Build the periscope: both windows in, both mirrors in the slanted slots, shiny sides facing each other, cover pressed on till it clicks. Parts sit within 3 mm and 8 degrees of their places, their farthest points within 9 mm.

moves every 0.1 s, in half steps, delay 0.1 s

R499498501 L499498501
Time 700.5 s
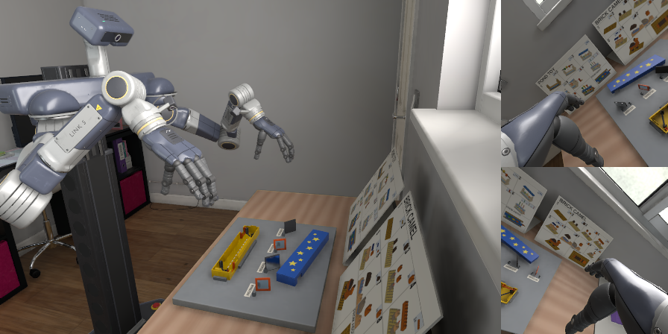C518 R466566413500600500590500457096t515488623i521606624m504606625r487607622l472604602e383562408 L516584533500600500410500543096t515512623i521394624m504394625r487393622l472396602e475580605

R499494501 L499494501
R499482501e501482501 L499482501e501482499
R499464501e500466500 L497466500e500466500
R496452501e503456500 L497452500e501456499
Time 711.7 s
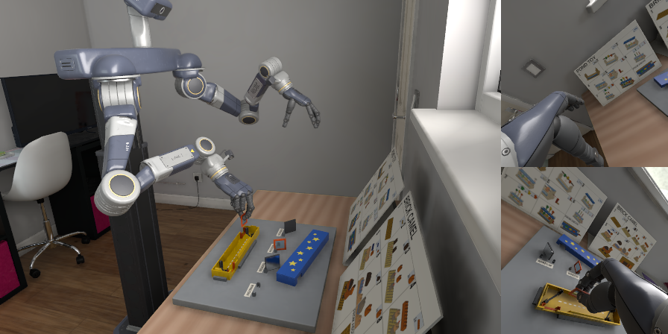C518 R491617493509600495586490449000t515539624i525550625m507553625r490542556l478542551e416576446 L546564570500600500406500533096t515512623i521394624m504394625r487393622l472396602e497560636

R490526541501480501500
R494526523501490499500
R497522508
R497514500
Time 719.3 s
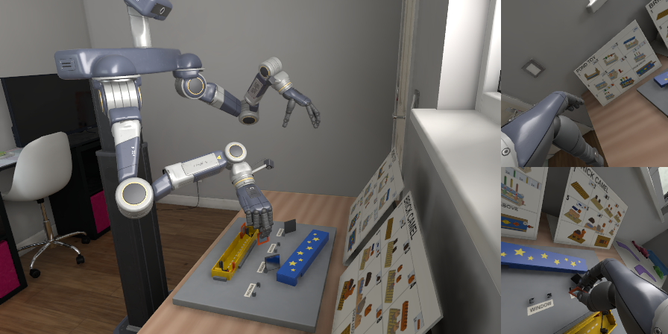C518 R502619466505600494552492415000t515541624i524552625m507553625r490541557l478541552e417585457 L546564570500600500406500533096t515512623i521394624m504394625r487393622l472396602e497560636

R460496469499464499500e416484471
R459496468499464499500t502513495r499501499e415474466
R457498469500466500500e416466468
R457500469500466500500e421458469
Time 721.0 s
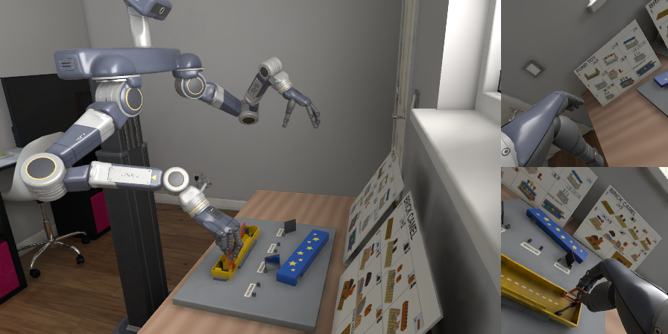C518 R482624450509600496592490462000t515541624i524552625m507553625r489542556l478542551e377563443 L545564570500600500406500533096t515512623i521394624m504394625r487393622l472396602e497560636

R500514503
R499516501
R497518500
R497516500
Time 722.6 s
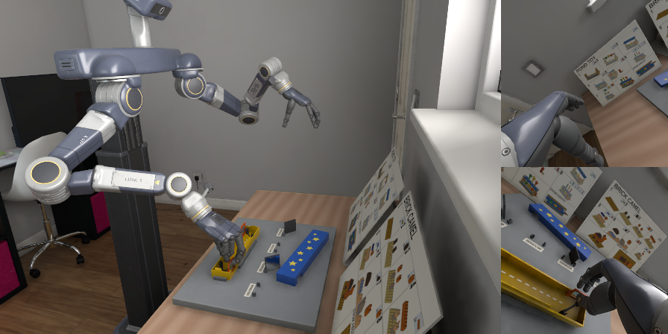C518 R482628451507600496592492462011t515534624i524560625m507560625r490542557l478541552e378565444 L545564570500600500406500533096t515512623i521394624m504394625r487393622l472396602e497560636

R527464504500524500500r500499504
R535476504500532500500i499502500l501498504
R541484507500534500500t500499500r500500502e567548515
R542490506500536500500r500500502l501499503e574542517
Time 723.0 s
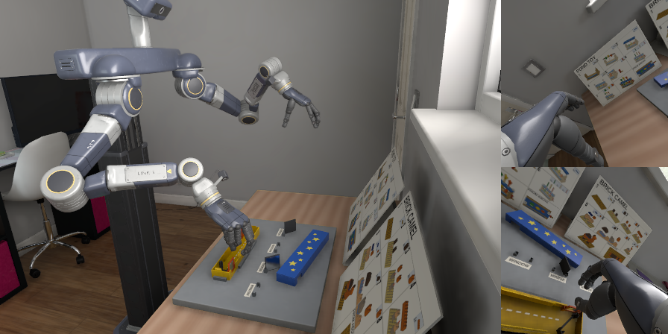C518 R490620452506600495581492442022t515528624i524566625m507565625r490540562l478539557e390574446 L546564570500600500406500533096t515512623i521394624m504394625r487393622l472396602e497560636

R542494506500538500500r500500502e578540521
R542496506500538500500r500500502e581532521
R542498506500536500500r500500502l500500501e582522520
R541500504500536500500e582514517
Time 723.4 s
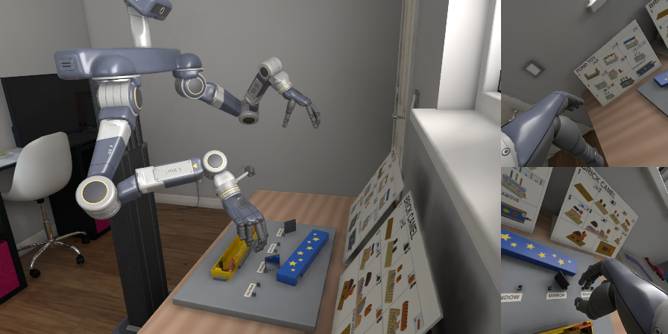C518 R499620452505600494563493423022t515528624i523566625m507565625r490540565l479539559e403580450 L546564570500600500406500533096t515512623i521394624m504394625r487393622l472396602e497560636

R541502504499536499500e581506515
R540504506499534499500
R534508506500530500500
R527512504500524500500
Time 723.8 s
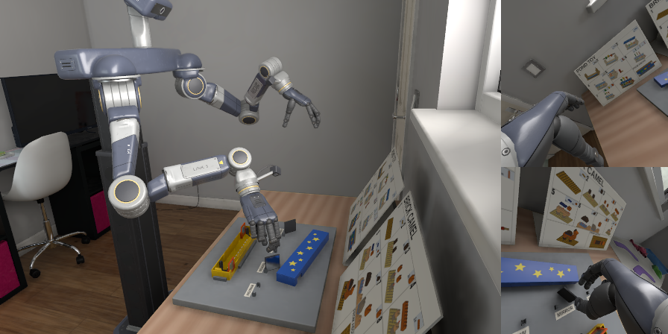C518 R508621453503600493540493409023t515528624i523566625m507565625r490540566l478539560e420582453 L546564570500600500406500533096t515512623i521394624m504394625r487393622l472396602e497560636

R516516501500514500500
R504520501
R499514499
hold
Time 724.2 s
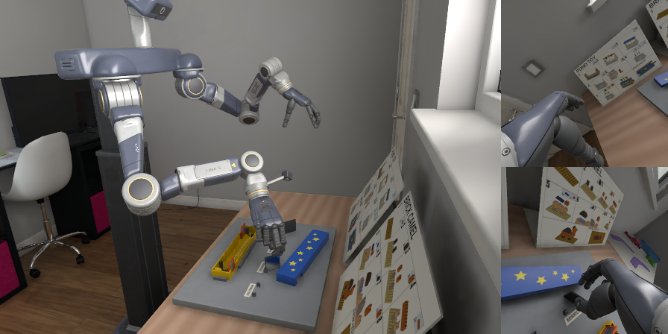C518 R511625454502600494532493405023t515528624i523566625m507565625r490540566l478539560e427582456 L546564570500600500406500533096t515512623i521394624m504394625r487393622l472396602e497560636

R497500500
hold
R499502501t500504500i500496500m500496500
R500514500i500495500m500495500
R500526500500502500500t500504500i500495500m500495500
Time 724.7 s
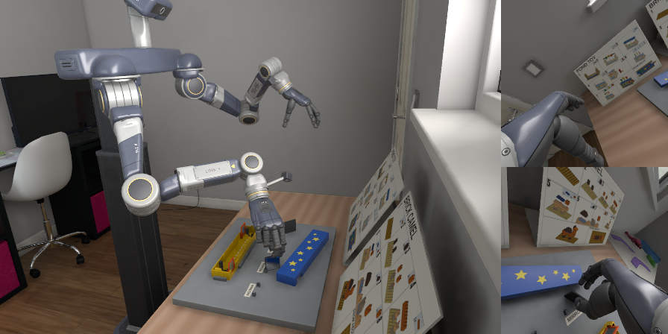C518 R511626454502600493532493406019t515530624i523564626m507563625r490540566l478539560e427583457 L546564570500600500406500533096t515512623i521394624m504394625r487393622l472396602e497560636

R500524500t500504500i500495500m500495500
R499516501i500495500m500495500
Rt499504500i500494500m500495500
Rt499504500i500494500m500495500
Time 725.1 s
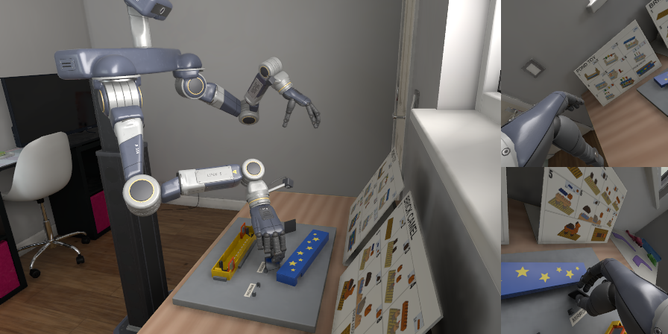C518 R512630454502600493531493405009t516534624i523558626m507558625r490540566l478539560e427584458 L546564570500600500406500533096t515512623i521394624m504394625r487393622l472396602e497560636

Rt500504500i500494500m500495500
R499500499t500504500m500496500
Rt501503499i500498499m499499499
Rt501509497i499496498m499497498r500501498l501500498
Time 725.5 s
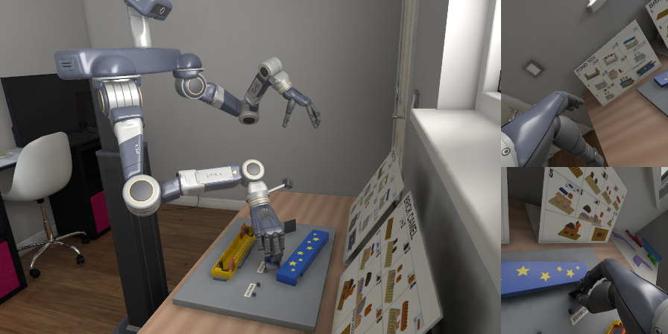C518 R512630454502600493531493405001t515537625i524553626m507553626r490540566l478539560e427584458 L546564570500600500406500533096t515512623i521394624m504394625r487393622l472396602e497560636

Rt502514495i498494497m499495497r500500497
Rt501514495i498493497m500494497r500500497l501501497
R499496501i498492497m500493496r500500497
R499484501r500500497l501500498e506492491
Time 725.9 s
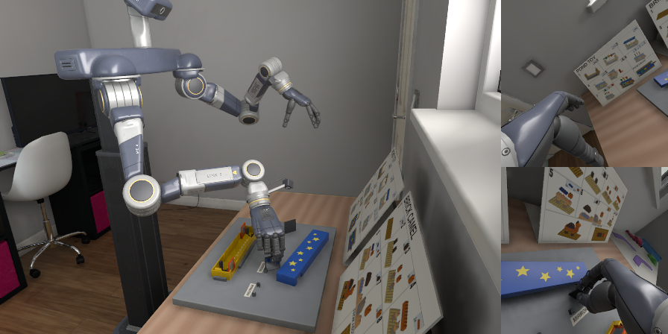C518 R512631453502600493531493405000t515538624i523552626m506553625r490540563l479539557e427584458 L546564570500600500406500533096t515512623i521394624m504394625r487393622l472396602e497560636

R497470500500498500500m499493497r500500497l500500498e504490487
R490462499500490500500t502514495l500500498e489492486
R483458500500482500500r500501497l500500498e474494483
R477466500500474500500e462496482
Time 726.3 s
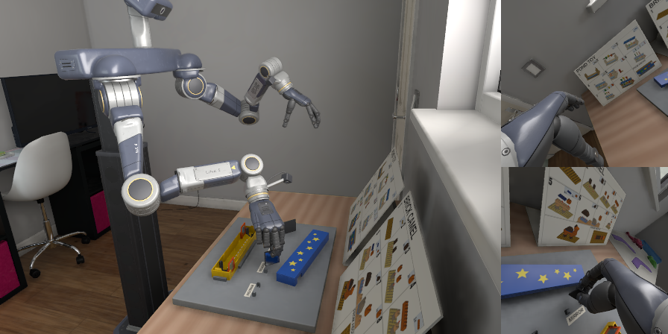C518 R511625454502600493535493406000t515538624i524552626m507552625r490540560l479540555e426582456 L546564570500600500406500533096t515512623i521394624m504394625r487393622l472396602e497560636

R473476499500468500500r500501498l500501498e450498482
R470482499500464500500
R472484500500464500500
R472488500500464500500r500501499l500501499
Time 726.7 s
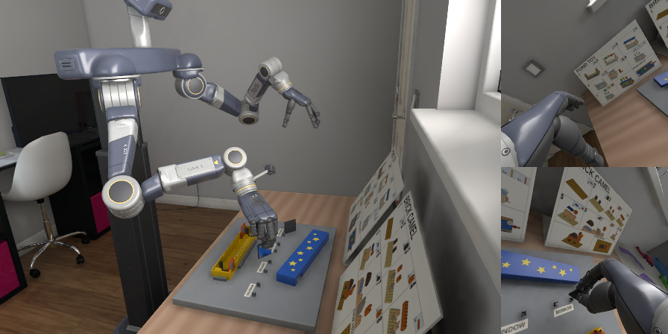C518 R505619453504600494558493419000t515538624i524552626m507552625r490541557l478541552e412582451 L545564570500600500406500533096t515512623i521394624m504394625r487393622l472396602e497560636

R472490500500464500500
R472490500501464499500e445480479
R472492500501464499500r499501499
R470494499501464501500
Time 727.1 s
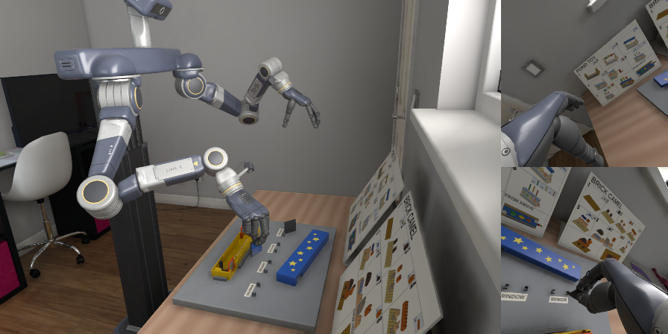C518 R500617454506600495576493436000t515538624i524552626m507552625r490542556l478541551e402579448 L546564570500600500406500533096t515512623i521394624m504394625r487393622l472396602e497560636

R472494500501466501500
R472494500500466500500
R470496502500464500500
R472498500500464500500e460446472
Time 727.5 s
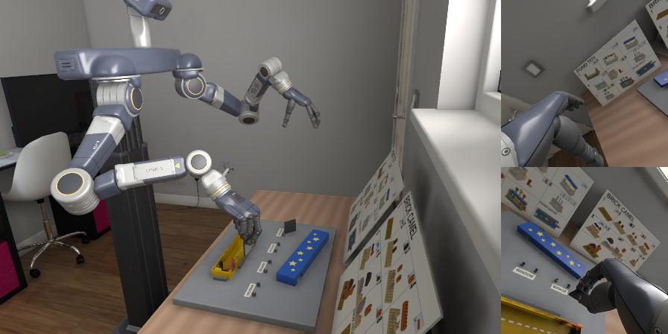C518 R494616454506600497591493459000t515538624i524552626m507552625r490543556l478542551e391572444 L546564570500600500406500533096t515512623i521394624m504394625r487393622l472396602e497560636

R472498500500464500500
R472498500500464500500
R472498500503464500500
R472500500503464500500
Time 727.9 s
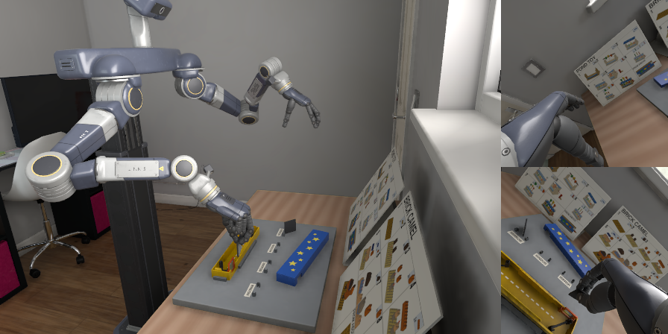C518 R488616454507600498599493486000t515538624i524552626m507552625r490543556l478542551e383560438 L545564570500600500406500533096t515512623i521394624m504394625r487393622l472396602e497560636

R472500500500464500500
R472502500500464500500
R472502500500464500500
R473504499500466500500
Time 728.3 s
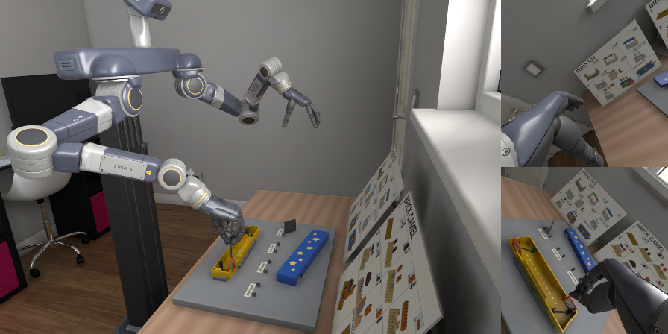C518 R482616454507600501599493514000t515538624i524552626m507552625r490543556l478542551e381542432 L545564570500600500406500533096t515512623i521394624m504394625r487393622l472396602e497560636

R476508501500468500500
R480514503501474499500e490518507
R484520504503480500500e493526507
R490524501e500526506
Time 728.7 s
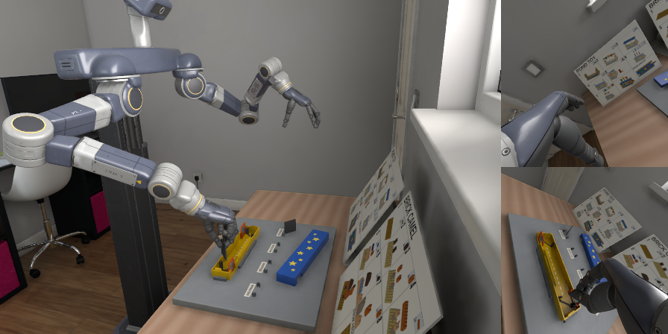C518 R477618453507600503593493536000t515538624i524552626m507552625r490543556l478542551e380538432 L545564570500600500406500533096t515512623i521394624m504394625r487393622l472396602e497560636

R496524501e501522504
R497514503
hold
R499498501
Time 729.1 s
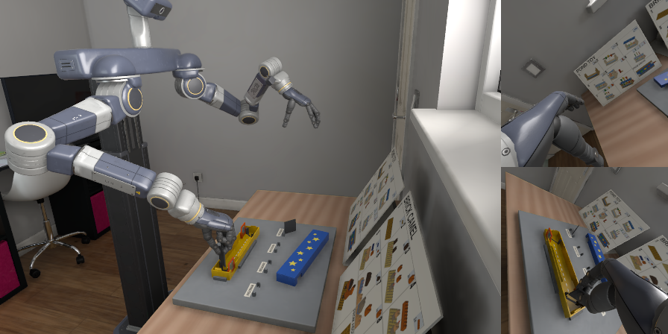C518 R476623454506600504591493540000t515538624i524552626m507552625r490543556l478542551e379543433 L546564570500600500406500533096t515512623i521394624m504394625r487393622l472396602e497560636

hold
R499500501
R500504503499498499500
R500508503497496497500
R499512504
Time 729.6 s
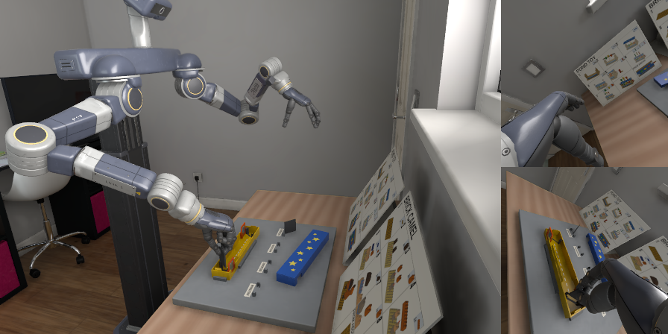C518 R476624454507600503591493541000t515538624i524552626m507552625r490543556l478542551e379543433 L545564570500600500406500533096t515512623i521394624m504394625r487393622l472396602e497560636

R497514503
R499516501
R500520500
R499520501
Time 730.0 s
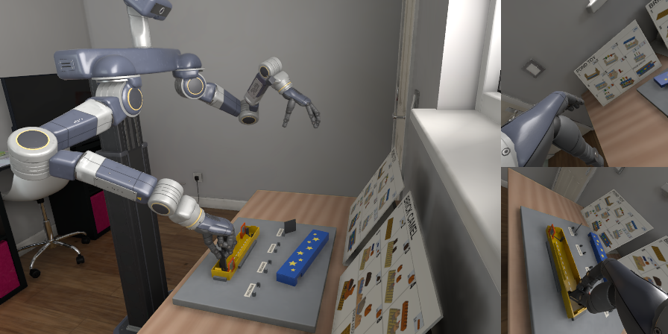C518 R476628454507600503591492542000t515538624i524552626m507552625r490543556l478542551e380547434 L545564570500600500406500533096t515512623i521394624m504394625r487393622l472396602e497560636

R499516501
R499508501
hold
hold
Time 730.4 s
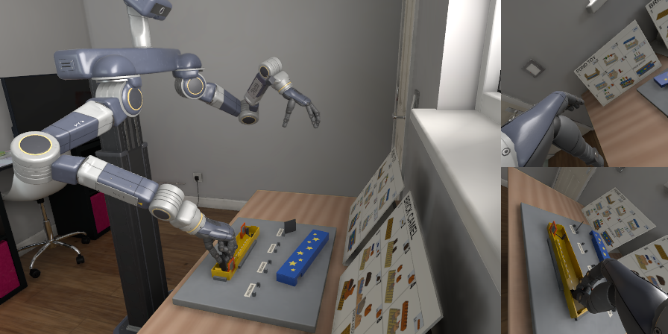C518 R476630454507600503591492542000t515538624i524552626m507552625r490543556l478542551e380549434 L545564570500600500406500533096t515512623i521394624m504394625r487393622l472396602e497560636

hold
R497500500t500507498i499497499m499496498
R497498500t499500500i500499500m500499500
Rt500498500i500501500m500502500
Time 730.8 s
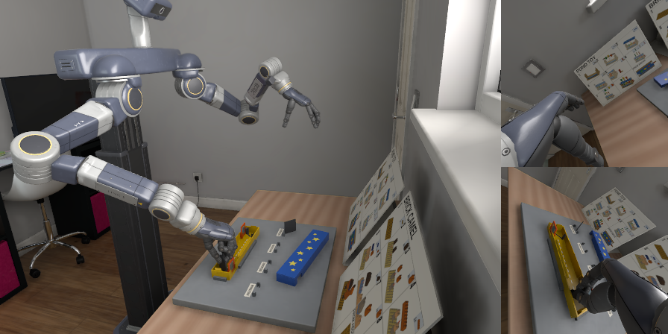C518 R476630454507600503591492542000t515538624i523552626m506553625r490543556l478542551e380548434 L545564570500600500406500533096t515512623i521394624m504394625r487393622l472396602e497560636

R499498501t500498500i500503500m500503500
R499490501t500497500i500506501m500504500
R500478503500502500500t500493500i500510500m500509500r500499502l500500501
R507466507500506500500t501492500i500510499m500510500r501497503l500499504e508466486
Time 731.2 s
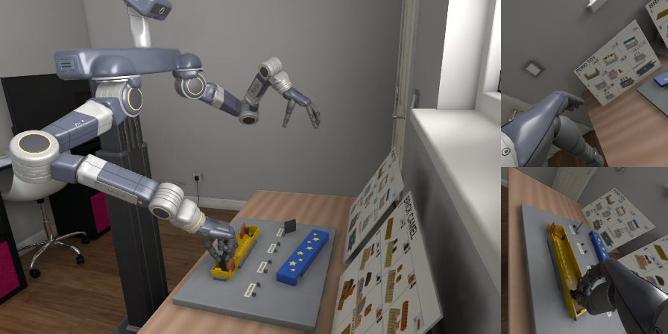C518 R476628454507600503591492541007t514534624i524557626m506557626r490543556l478542551e380548434 L546564570500600500406500533096t515512623i521394624m504394625r487393622l472396602e497560636

R513460516499512499500t501495500r500498506l500499503e518456482
R521468527500520500500r500499504l501498505e523474486
R530478535500526500500r500500503l501500503e520514497
R535484541500532500500r500500502l500500502
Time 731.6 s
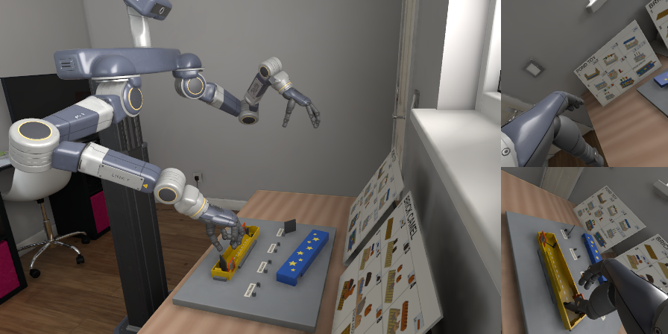C518 R481621459507600501596493528022t515528624i524566625m506566626r490540562l478540557e383543431 L546564570500600500406500533096t515512623i521394624m504394625r487393622l472396602e497560636

R540486542501536499500r500500502l500500502
R543488539501538499500r500500502
R541490538500538500500r500500502
R541492541497538500500r500500502
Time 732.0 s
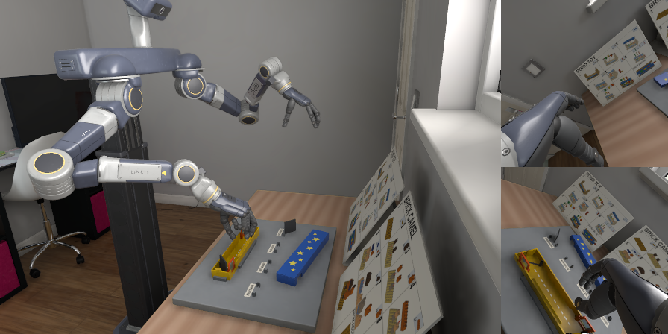C518 R489619467508600501600492504022t515528624i524566625m506566626r490540564l478540559e385559437 L545564570500600500406500533096t515512623i521394624m504394625r487393622l472396602e497560636

R541494541499538499500l501499501
R541496541499536499500
R541496541500536500500
R540498542500536500500
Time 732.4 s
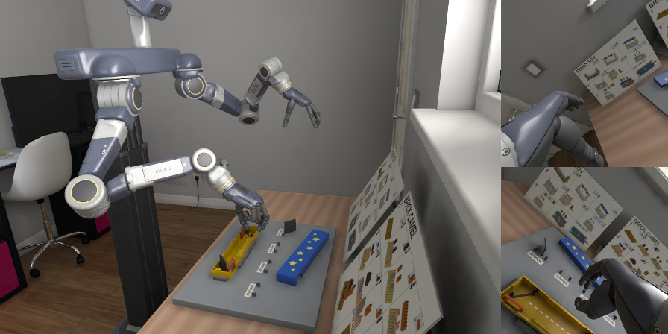C518 R499618476507600498597492476022t515528624i524566625m506566626r490540566l479539560e396579449 L546564570500600500406500533096t515512623i521394624m504394625r487393622l472396602e497560636

R540500542499536499500e578538549
R540500542499536499500e584524544
R540500539500536500500e588514539
R540502542500536500500e589504535
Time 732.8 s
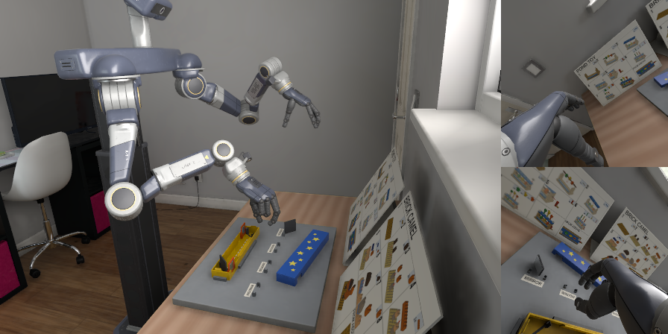C518 R509618486506600496584493446022t515528624i524566625m506566626r490540566l479539560e418589462 L546564570500600500406500533096t515512623i521394624m504394625r487393622l472396602e497560636

R541502544500536500500e592492532
R541502544500536500500e591484534
R540504542499536499500e589480538
R540506542499534499500
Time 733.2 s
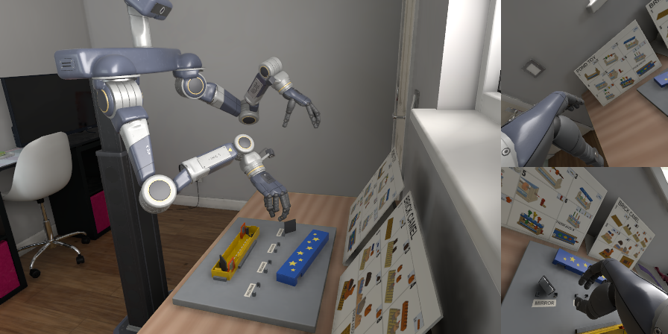C518 R519619495504600494565493425022t515528624i524566625m506566626r490540566l479539560e438586470 L546564570500600500406500533096t515512623i521394624m504394625r487393622l472396602e497560636

R538508541501532499500
R531510537501530499500
R524514530500524500500
R516518518500514500500
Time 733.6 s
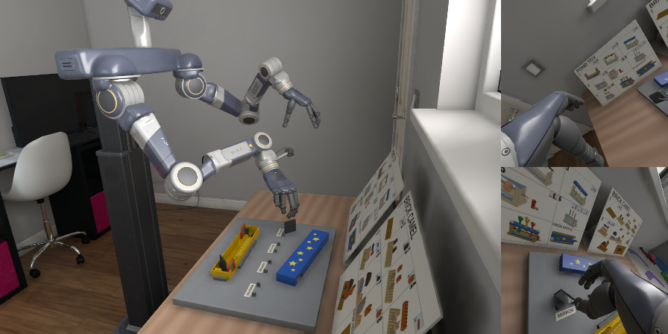C518 R526621502503600493548493413022t515528624i524566625m506566626r490540566l479539560e450583478 L546564570500600500406500533096t515512623i521394624m504394625r487393622l472396602e497560636

R507522507501506499500
R500516500
hold
hold
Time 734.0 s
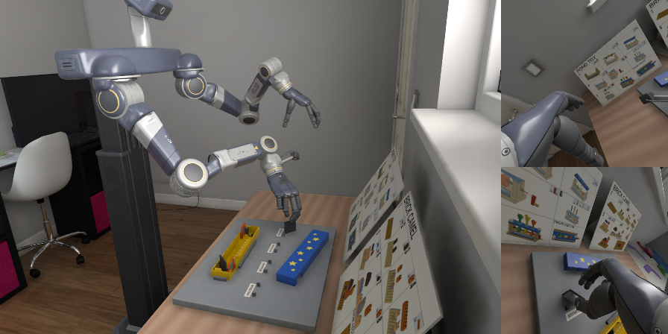C518 R528625504503600494544493410022t515528624i524566625m506566626r490540566l479539560e453582482 L546564570500600500406500533096t515512623i521394624m504394625r487393622l472396602e497560636

hold
R499514501t500505500i500496500m500494500
R499530501
R497526500t500505500i500496500m500494500
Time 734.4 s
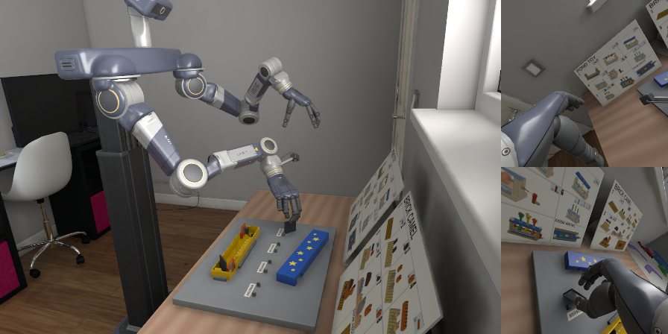C518 R528627504503600494544493411017t515531624i524564625m506562626r490540566l479539560e452582483 L546564570500600500406500533096t515512623i521394624m504394625r487393622l472396602e497560636

R499514499t500504500i500496500m500494500
R499506499t500504500i500496500m500494500
Rt500504500i500495500m500494500
Rt499505500i500495500m500495499
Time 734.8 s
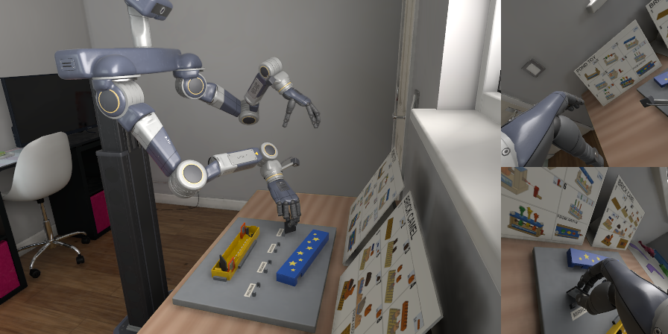C518 R528631504503600494544493411004t516536624i524558625m507554626r490540566l479539560e452583483 L546564570500600500406500533096t515512623i521394624m504394625r487393622l472396602e497560636

Rt499505500i500495500
Rt499500500i500495500m500499500
Rt501505498i499498499m499497499
Rt501512496i499497498m499494497r500501498l500500498
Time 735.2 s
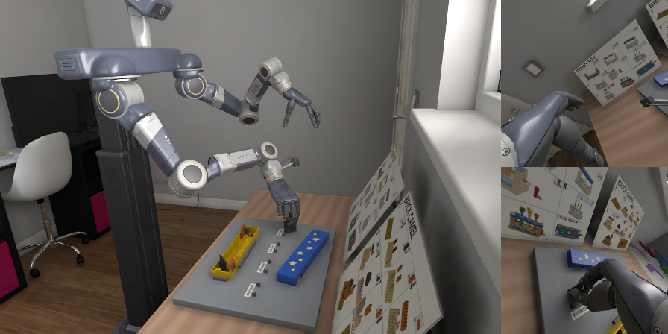C518 R528630504503600494544493411001t515537625i524554626m506552626r490540566l479539560e452583483 L546564570500600500406500533096t515512623i521394624m504394625r487393622l472396602e497560636

Rt502517494i499496498m499492496r500500497l501500497
R497498500t502515495i499495498r500500497
R497484500i498494498r500500497l501501497
R496468499500498500500t501514495m500492496r500500497
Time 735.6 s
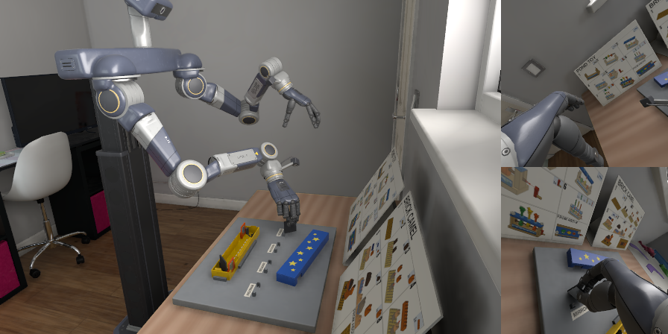C518 R528630504503600494544493411000t515539624i524555625m506552626r490540563l479539557e452583483 L546564570500600500406500533096t515512623i521394624m504394625r487393622l472396602e497560636

R490460496500490500500r500500497l500500498e499494479
R484460496500478500500i499493497r500500497l500500498
R477466494500470500500
R472474494500466500500r500501497l500501498
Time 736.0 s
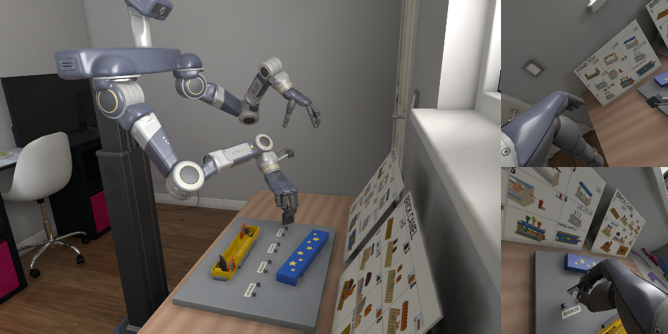C518 R526622504504600494554493416000t515539624i523554625m507552626r490540559l479540554e451582479 L546564570500600500406500533096t515512623i521394624m504394625r487393622l472396602e497560636

R470480496500464500500
R470484496500462500500
R472488494500462500500i499494498r499501499l500501499e452510466
R472490494500462500500e452508466
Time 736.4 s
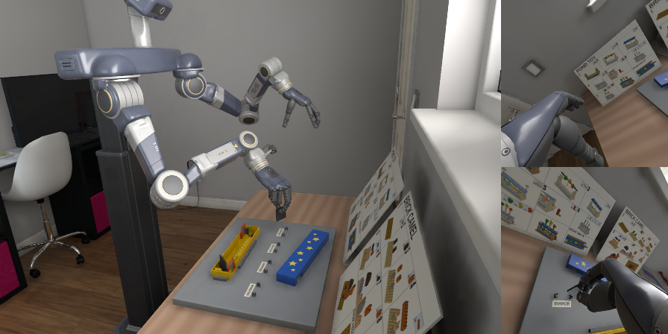C518 R519617503505600495578493438000t515539624i523554625m507552626r490541557l479541552e438586470 L546564570500600500406500533096t515512623i521394624m504394625r487393622l472396602e497560636

R470492493500462500500e449508472
R469494494500462500500r500502499l500501499e448508473
R470494496500462500500
R472496494501462501500
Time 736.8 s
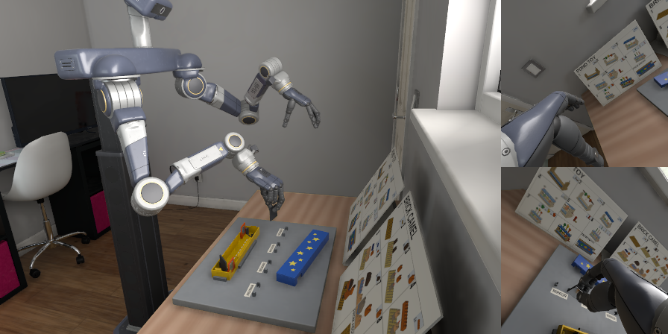C518 R513616502507600497591493460000t516539624i524554625m507552626r490543556l478542551e429588465 L546564570500600500406500533096t515512623i521394624m504394625r487393622l472396602e497560636

R472496494501462501500
R472496494500462500500e457488466
R470498493500462500500e462480459
R470500493500462500500e465474459
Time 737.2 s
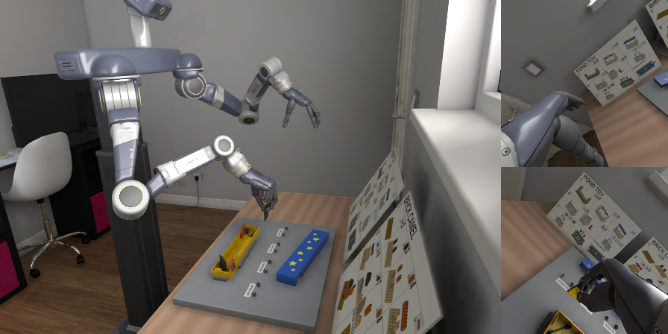C518 R507616501507600499599493492000t516539624i524554625m507552626r490543556l478542551e416586457 L546564570500600500406500533096t515512623i521394624m504394625r487393622l472396602e497560636

R472500494500462500500e469470458
R472500494500462500500e473464456
R470500496500464500500e477460455
R472502494500464500500e483454455
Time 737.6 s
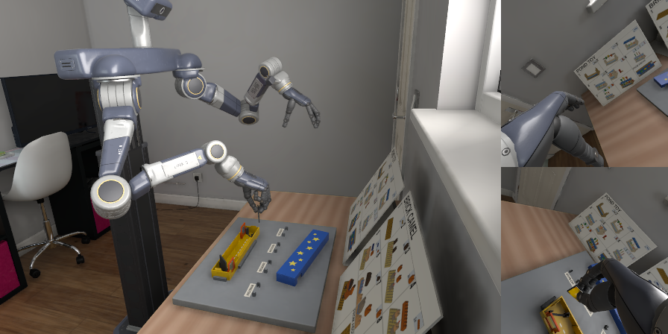C518 R502616500507600501598493518000t516539624i524554625m507552626r490543556l478542551e410580450 L546564570500600500406500533096t515512623i521394624m504394625r487393622l472396602e497560636

R472506494501462501500e487452456
R475508494501464501500e491452460
R480514497500470500500e496460470
R484522499500478500500
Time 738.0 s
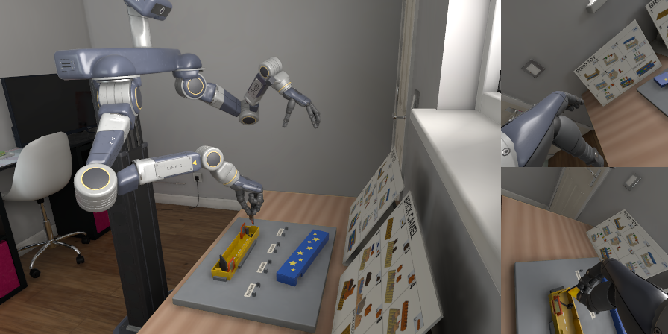C518 R496617499506600503589493544000t516539624i524554625m507552626r490543556l478542551e407570440 L546564570500600500406500533096t515512623i521394624m504394625r487393622l472396602e497560636

R490526499500488500500
R494524500
R499514501
R499504501
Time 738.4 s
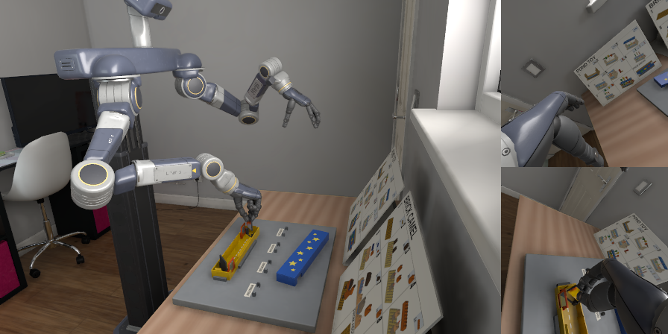C518 R495623499506600503586493551000t516539624i524554625m507552626r490543556l478542551e406568439 L546564570500600500406500533096t515512623i521394624m504394625r487393622l472396602e497560636

Ri499495498m498491496
hold
R499500501500498500500
R499504501500494500500
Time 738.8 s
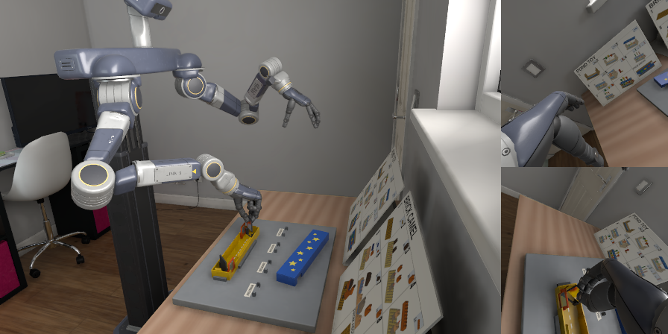C518 R495623499506600503585493551000t515539624i524555625m506551626r490543556l478542551e406567438 L546564570500600500406500533096t515512623i521394624m504394625r487393622l472396602e497560636

R497508503497492500500
R499510504499494499500
R499514501500496500500
R497518500
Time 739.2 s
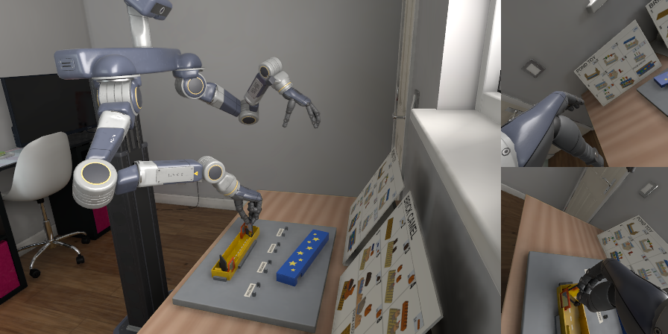C518 R495626499506600503583494555000t515539624i524555625m506551626r490543556l478542551e407567438 L546564570500600500406500533096t515512623i521394624m504394625r487393622l472396602e497560636

R497518500
R497518500
R497516500
R499510501
